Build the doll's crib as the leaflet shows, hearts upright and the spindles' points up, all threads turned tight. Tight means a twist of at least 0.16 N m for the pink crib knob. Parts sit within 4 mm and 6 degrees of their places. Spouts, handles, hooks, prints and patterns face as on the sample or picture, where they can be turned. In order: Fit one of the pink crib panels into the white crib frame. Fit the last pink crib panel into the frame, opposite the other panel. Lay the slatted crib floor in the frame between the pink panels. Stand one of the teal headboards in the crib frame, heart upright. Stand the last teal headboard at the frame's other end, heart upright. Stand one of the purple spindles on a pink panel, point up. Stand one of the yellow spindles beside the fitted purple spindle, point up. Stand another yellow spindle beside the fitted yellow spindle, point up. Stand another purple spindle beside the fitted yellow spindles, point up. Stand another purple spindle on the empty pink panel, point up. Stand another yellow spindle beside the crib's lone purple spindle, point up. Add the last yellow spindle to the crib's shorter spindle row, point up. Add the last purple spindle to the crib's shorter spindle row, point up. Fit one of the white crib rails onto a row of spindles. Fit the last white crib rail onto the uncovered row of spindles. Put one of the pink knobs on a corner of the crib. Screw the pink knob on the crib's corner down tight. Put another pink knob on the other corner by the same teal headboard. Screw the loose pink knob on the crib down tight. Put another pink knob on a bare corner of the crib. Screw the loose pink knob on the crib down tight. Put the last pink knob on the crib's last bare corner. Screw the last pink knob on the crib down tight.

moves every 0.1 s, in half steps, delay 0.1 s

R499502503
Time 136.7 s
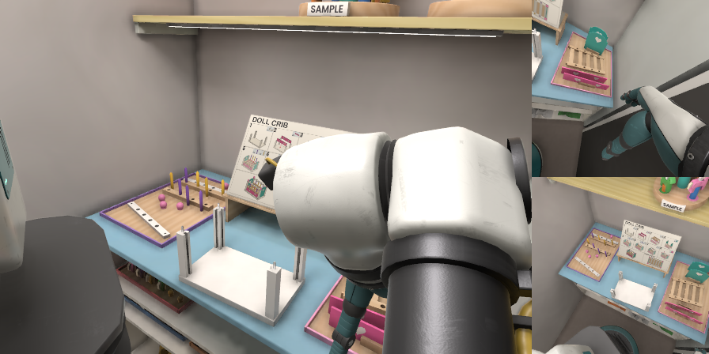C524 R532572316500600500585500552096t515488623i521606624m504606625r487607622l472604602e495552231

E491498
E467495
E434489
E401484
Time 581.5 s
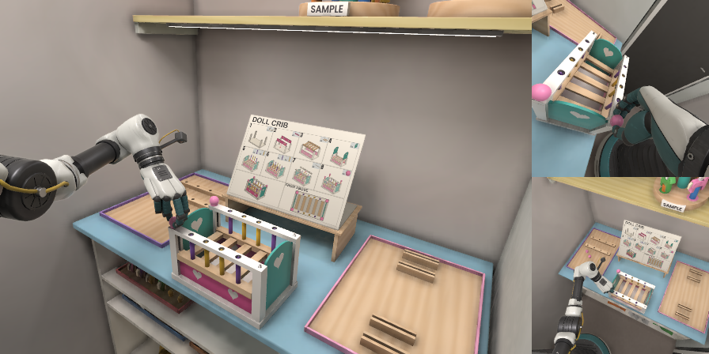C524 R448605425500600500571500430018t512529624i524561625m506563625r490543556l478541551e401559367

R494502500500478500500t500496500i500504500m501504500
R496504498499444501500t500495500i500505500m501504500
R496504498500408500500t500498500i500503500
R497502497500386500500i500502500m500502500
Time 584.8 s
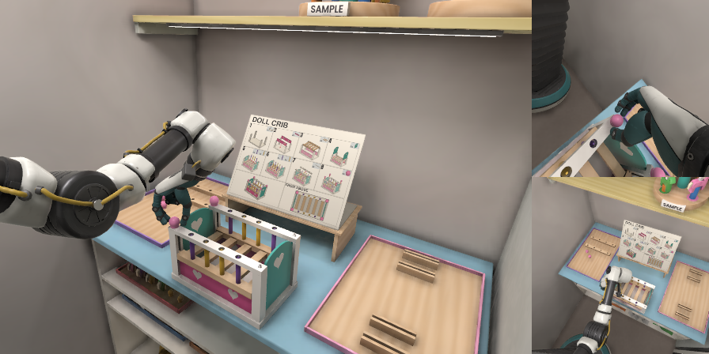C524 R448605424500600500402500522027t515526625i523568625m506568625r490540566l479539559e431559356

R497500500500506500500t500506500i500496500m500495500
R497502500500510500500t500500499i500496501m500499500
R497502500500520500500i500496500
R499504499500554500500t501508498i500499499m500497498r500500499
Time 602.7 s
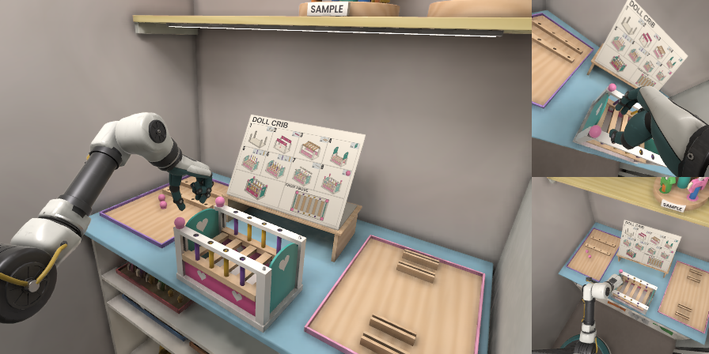C524 R458593426501600504566496575038t515520624i524573625m507573625r490540566l479540559e413579339

B514492520
B522489530
B530486539
B536483547
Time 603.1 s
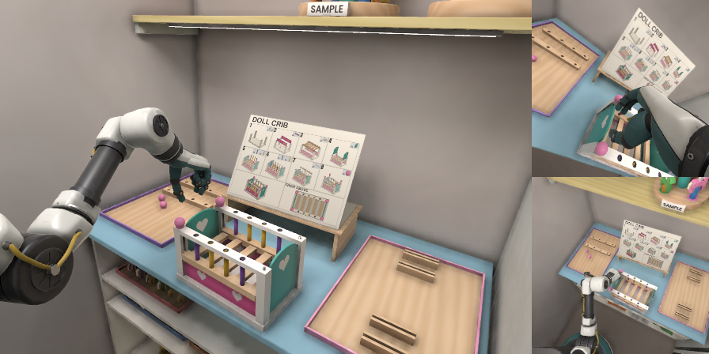C524 R455592441501600504559496580038t515520624i524573625m507573625r490540566l479540559e417579351

B541480554
B545478560
B547477563
B549477565
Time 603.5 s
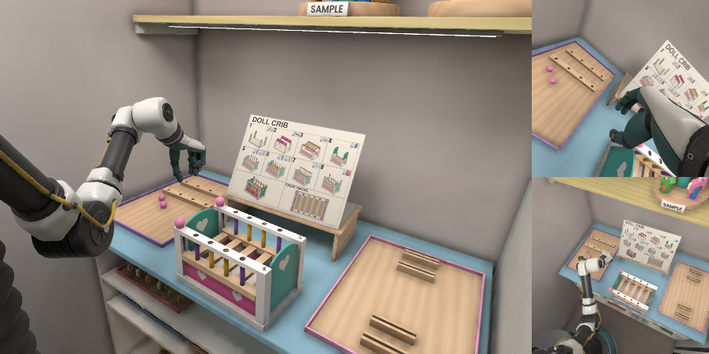C524 R443593474500600504545496589038t515520624i524573625m507573625r490540566l479540559e421579379

B549478564
B548478563
B546479561
B541480555
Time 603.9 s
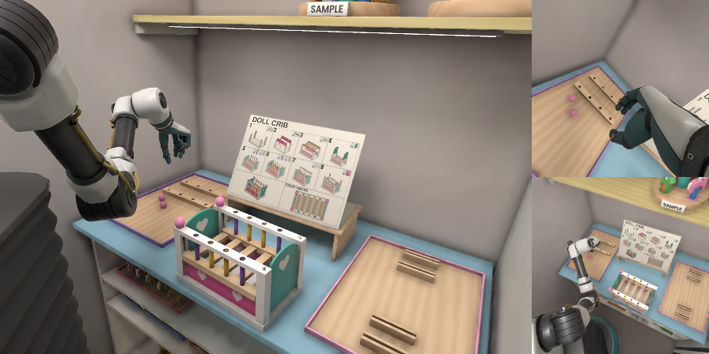C524 R424593507499600504527496596038t515520624i524573625m507573625r490540566l479540559e420579409

B536482548
B529485539
B523489530
B515493521
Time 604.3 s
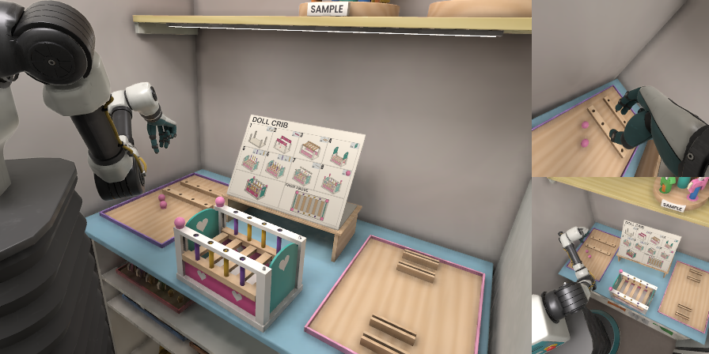C524 R409593527499600504516496599038t515520624i524573625m507573625r490540566l479540559e417579428

B508496511
hold
hold
hold
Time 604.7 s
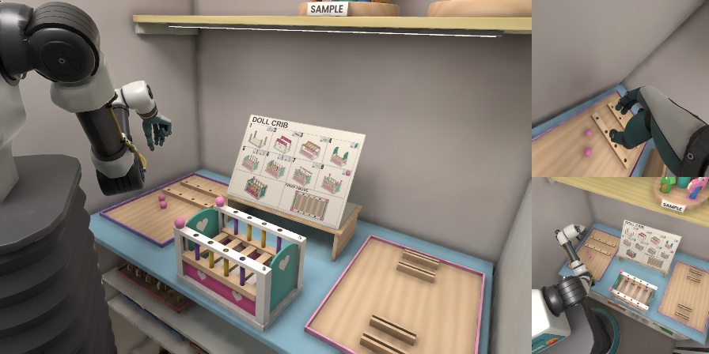C524 R406593529499600504514496599038t515520624i524573625m507573625r490540566l479540559e416579431

hold
hold
hold
hold
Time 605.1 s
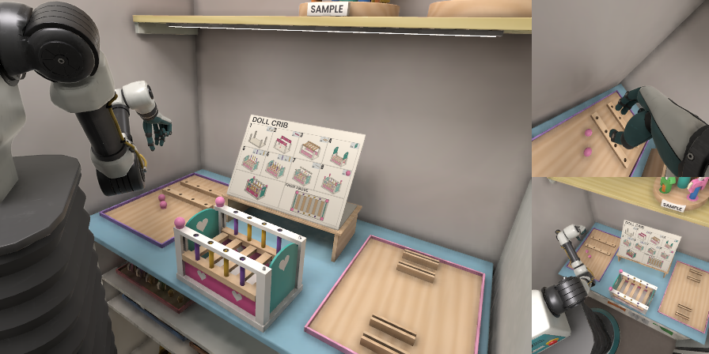C524 R406593529499600504514496599038t515520624i524573625m507573625r490540566l479540559e416579431

R498504498500490500500
R500510500500480500500
R500516502500470500500
R502522502500466500500
R500528502500462500500
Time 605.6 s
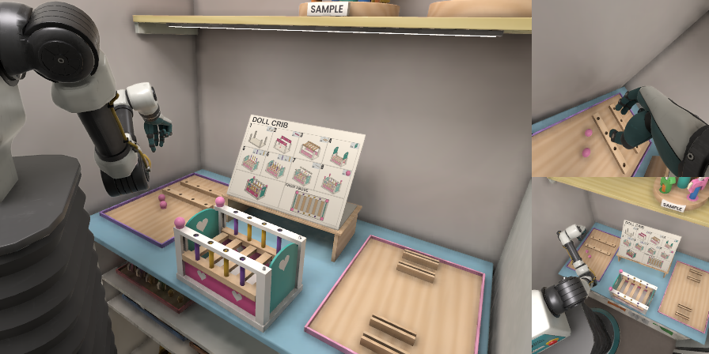C524 R407595529498600504499496600038t515520624i524573625m507573625r490540566l479540559e422579431

R500534502498460498500
R498538502498460498500
R498544500500460498500
R498556500500460498500
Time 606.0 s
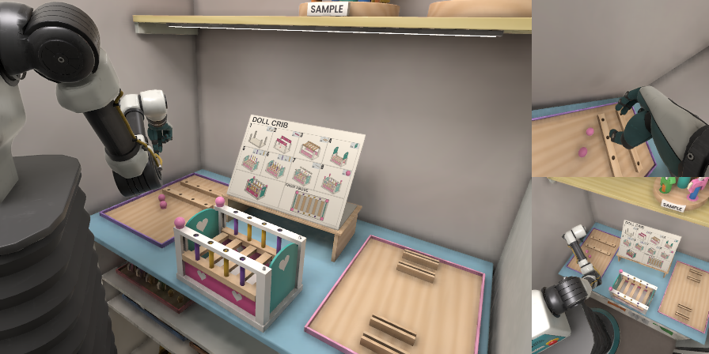C524 R407601530499600502473498596038t515520624i524573625m507573625r490540566l479540559e428579432

R498568500498460498500
R496586501498462498500
R496598501500466498500
R498600500500474500500
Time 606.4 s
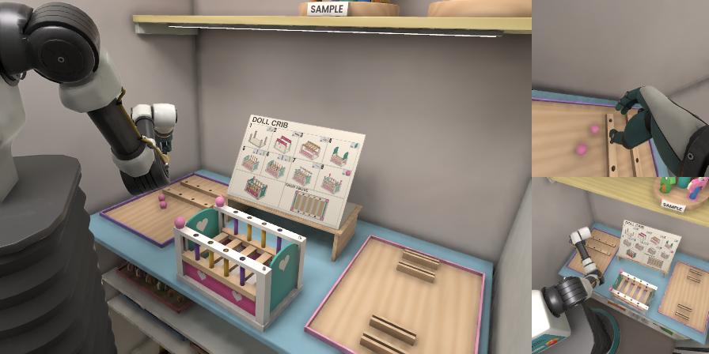C524 R407616530500600500448500586038t515520624i524573625m507573625r490540566l479540559e430578432

R498588500500484500500
R498572498500492500500
R498554498
R498530498
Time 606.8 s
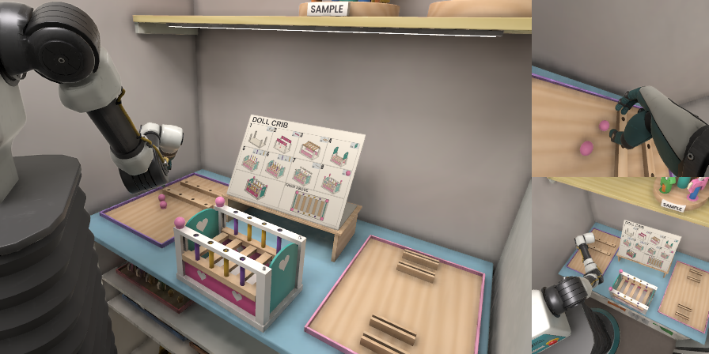C524 R407632530500600500440500580038t515520624i524573625m507573625r490540566l479540559e428577434

hold
hold
R500500498
hold
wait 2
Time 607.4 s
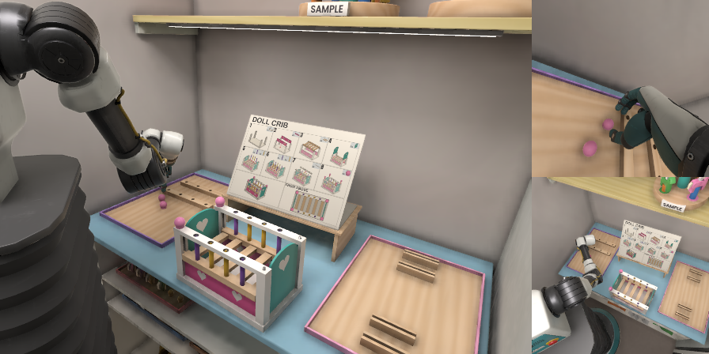C524 R407634530500600500440500580038t515520624i524573625m507573625r490540566l479540559e428578434

R500524498t501502500m500499499
R501544496t501508499i500497500m500496499r500500499l500500499
R499554496t501502500i500500501m500499500r499500500l500499500
R500544498t500507499i500497500m500496500r500500499l500500499
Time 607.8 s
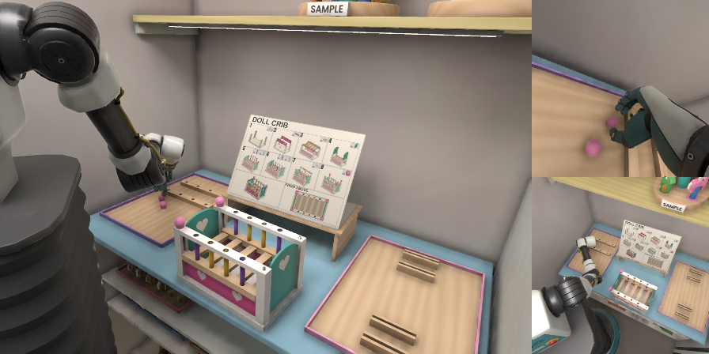C524 R407641530500600500440500580032t515525624i524572625m507571625r490540565l479539559e427577434

R498528498t500500501i500499500m500500501r500500501l500500501
Rt500498501l500500501
hold
Rt500497500m500501500
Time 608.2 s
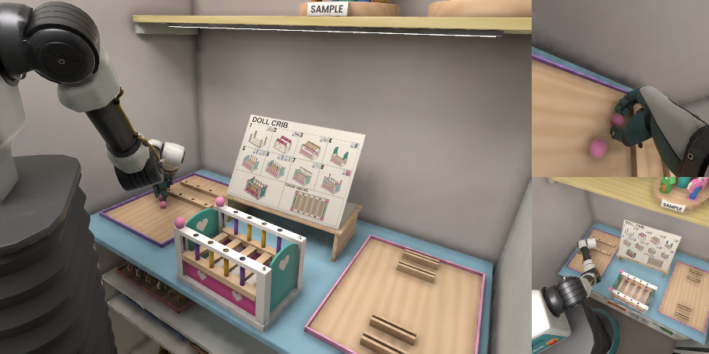C524 R407644530500600500440500580033t515523625i524571625m507571626r490540566l479539560e426577435

R500502498
Rt500505500i500496500m500494500
Rt500505500m500495500
Ri500496500m500495500
Rt500505500i500496500m500494500
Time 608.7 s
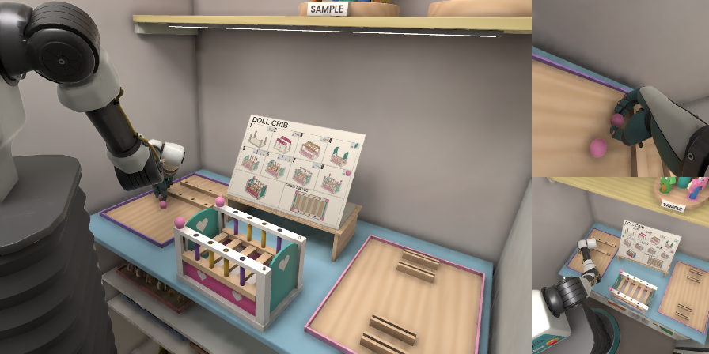C524 R407644530500600500440500580025t515527624i524567625m507566625r490540566l479539560e426577435

Ri500496500
Rt500501500i500496500m500497500
Rt500499500i500495500m500500499
Rt500504499i500499500m500497499
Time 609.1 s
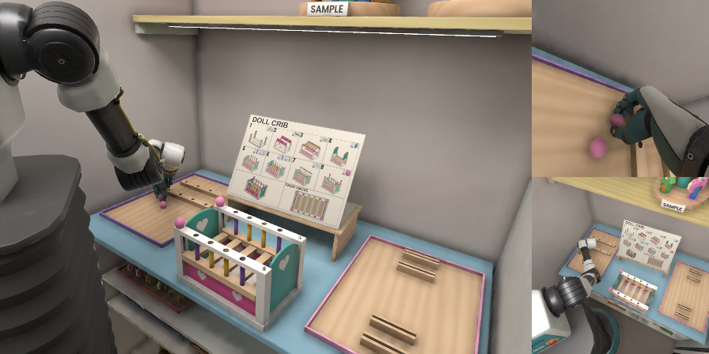C524 R407644530500600500440500580022t515527625i524563625m507563626r490540566l479539560e426577435

Rt501512497i499498499m499494498r500500498l500500498
Rt501515497i499497499m499493498r500500497l501500497
Rt501513497
Ri499495498m500493497r500500497l501501497
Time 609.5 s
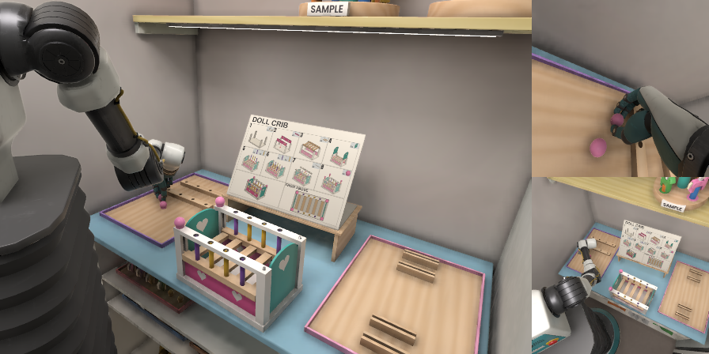C524 R407644530500600500440500580019t516530625i524564626m506563626r490540564l479539557e426577435

Rt500511497r500500497
Rl501500498
Rr500500497l500500498
hold
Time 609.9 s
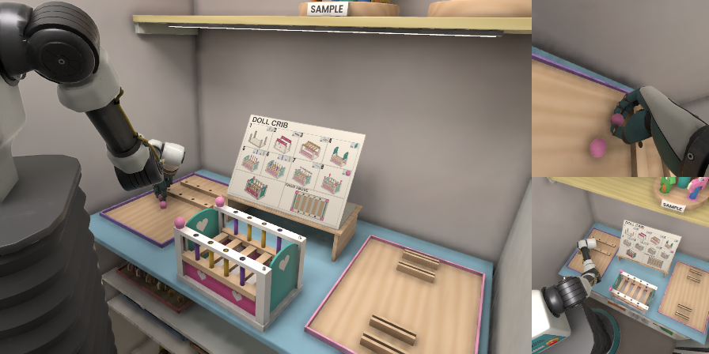C524 R407644530500600500440500580019t516529625i523564625m506563625r490540561l479540555e426577435

R498488498r500500497l500500498
R498468498
R505440495500494498500r500501498l500501498
R514416488500484498500
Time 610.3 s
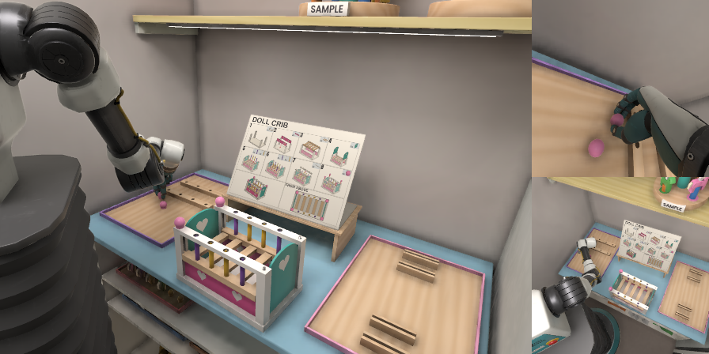C524 R407639530500600500439500579019t516529625i523564625m506563625r490540558l479540553e427578434

R525404480500472500500t500512496
R532410473498462500500t500514496i499494499m500492497r499501499l500501499
R538418470498458498500t500516496m500491497
R540428468498456498500t500516495i499493498
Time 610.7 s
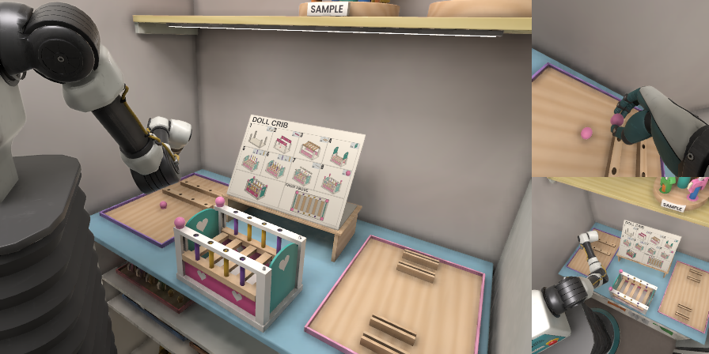C524 R413621525501600500423501564019t515530624i523563625m506563626r490541557l478541551e440576433

R542434468498456498500r500501499
R546434467498456500500
R550436466498456500500
R554436466500456500500
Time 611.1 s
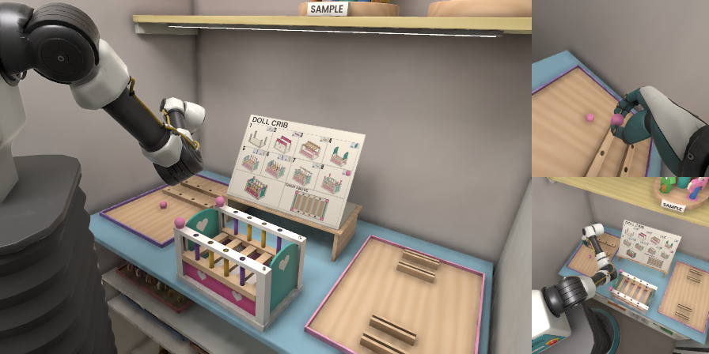C524 R422608519502600500408502539018t515530624i523563625m506563626r490542556l478542551e453569434

R556442468500456500500
R558450469498456500500
R553464476498462502500
R540478484498470502500
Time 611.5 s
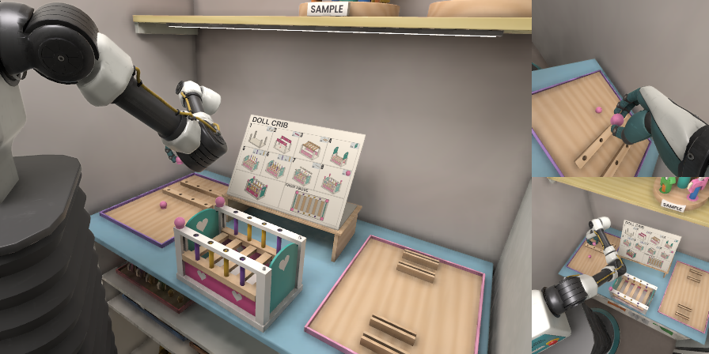C524 R433598513502600500401502512018t515530624i523563625m506563626r490542556l478542551e465560436

R525490490500480502500
hold
R504500497
hold
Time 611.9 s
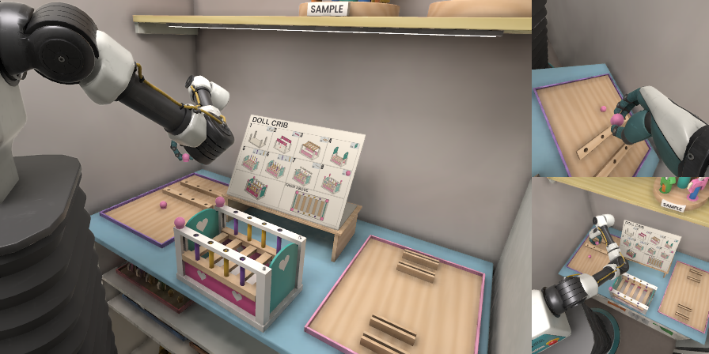C524 R436597512501600501400501503018t515530624i523563625m506563626r490542556l478542551e467558436

hold
Rt501516495m499490495r500501500
B499500494
B497500483
B495499470
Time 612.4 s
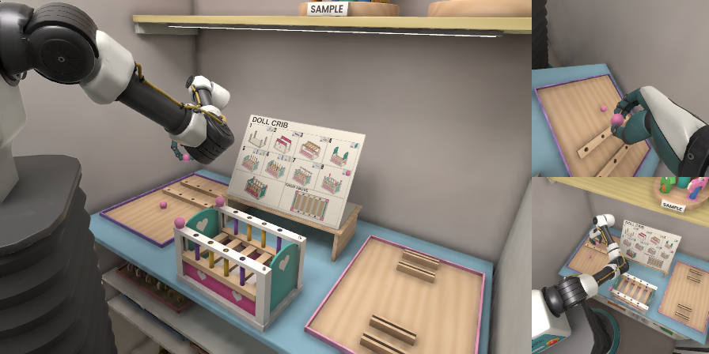C524 R438597512501600501400501504018t515529624i523563625m506562625r490543556l478542551e469557434

B493499458
B491499447
B490499439
B489498431
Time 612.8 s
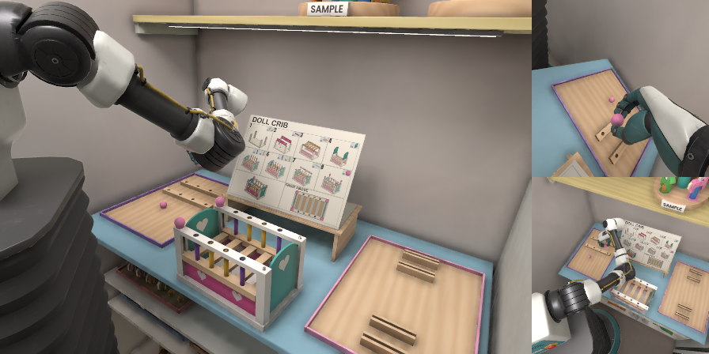C524 R457597500501600500402501517018t515529624i523563625m506562625r490543556l478542551e478557417

B488498425
B487498422
B487499421
B487499421
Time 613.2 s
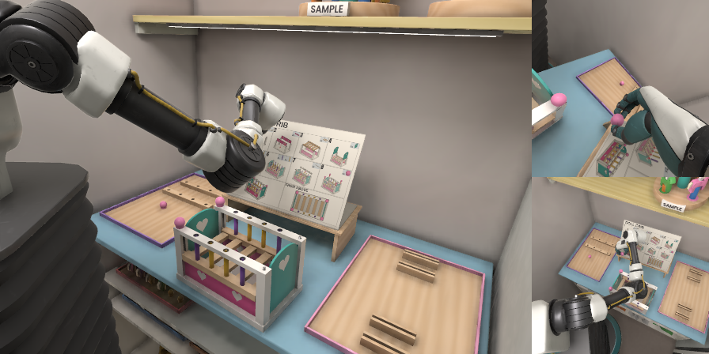C524 R486597474501600500408501539018t515529624i523563625m506562625r490543556l478542551e488557389

B488499424
B488499428
B489499435
R497502500499500498500 B490498443
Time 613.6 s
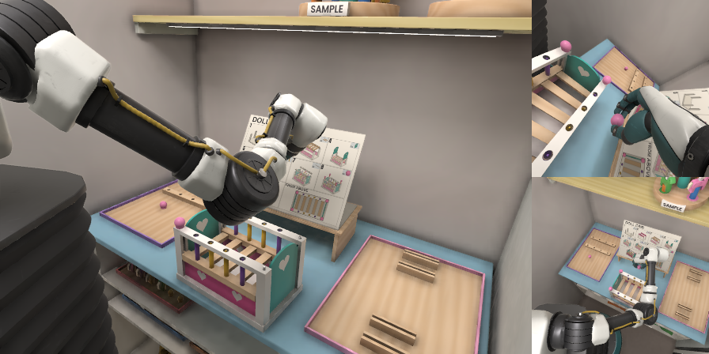C524 R507597444501600500418501558018t515529624i523563625m506562625r490543556l478542551e491557360

B493498453
B495499464
B496500476
B498500489
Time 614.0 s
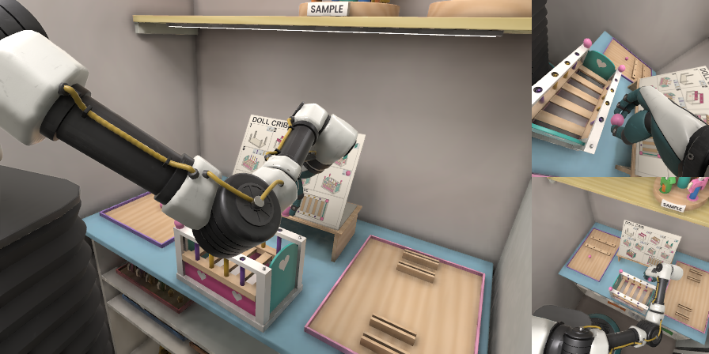C524 R517597424502600499427502568018t515529624i523563625m506562625r490543556l478542551e490558346

hold
hold
hold
hold
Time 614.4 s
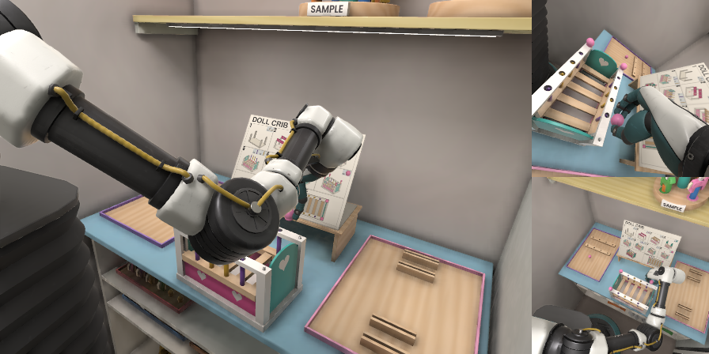C524 R517597422502600499427502569018t515529624i523563625m506562625r490543556l478542551e490558345

R497500500
hold
hold
hold
R505500491500490500500
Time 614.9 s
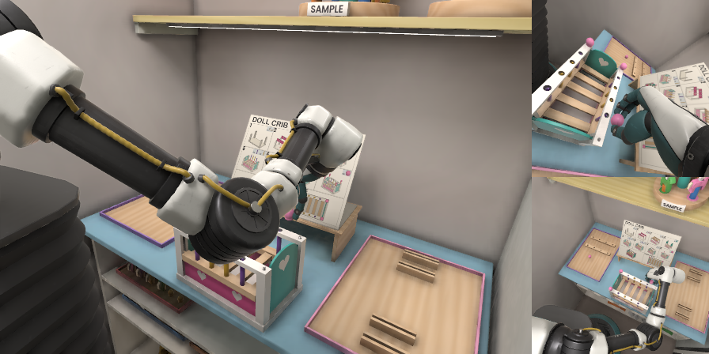C524 R517597422502600499427502568018t515529624i523563625m506562625r490543556l478542551e490558345

R511500483500480500500
R521502476502470501500
R523508472500464503500
R521516476500466503500
